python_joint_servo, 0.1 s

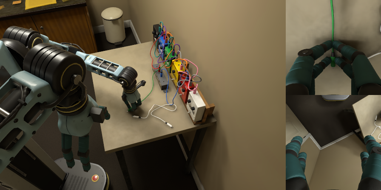R joints 123 21 -92 92 121 -98 -18, 410 -31 445, 0 0 -100, 0 100 0, 112, tips 19 -66 131, 19 66 131, -19 66 131, -19 -66 131. L joints -8 43 -6 106 -142 89 -20, 376 368 16, 3 3 -100, 82 -57 0, 0, tips 19 4 132, 19 -8 133, -19 -11 131, -19 10 131. Torso joints 757. Base. Camera 601 -224 888, -17 60 -78, 97 23 -4
right.servo_j([2.142, 0.370, -1.612, 1.602, 2.110, -1.717, -0.309])
right.gripper.move(0.112)
right.move_thumb(0.019, -0.066, 0.131)
right.move_index(0.019, 0.066, 0.131)
right.move_middle(-0.019, 0.066, 0.131)
right.move_ring(-0.019, -0.066, 0.131)
left.servo_j([-0.139, 0.746, -0.105, 1.843, -2.471, 1.546, -0.351])
left.gripper.move(0.000)
left.move_thumb(0.019, 0.004, 0.132)
left.move_index(0.019, -0.008, 0.133)
left.move_middle(-0.019, -0.011, 0.131)
left.move_ring(-0.019, 0.010, 0.131)
torso.move(0.757)
base.move(0.000, 0.000, 0.000)

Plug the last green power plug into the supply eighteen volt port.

right.servo_j([2.142, 0.368, -1.612, 1.600, 2.110, -1.717, -0.310])
left.servo_j([-0.140, 0.745, -0.106, 1.839, -2.471, 1.543, -0.353])
left.move_thumb(0.019, -0.002, 0.129)
left.move_index(0.019, 0.002, 0.128)
left.move_middle(-0.019, -0.004, 0.128)
left.move_ring(-0.019, 0.002, 0.128)
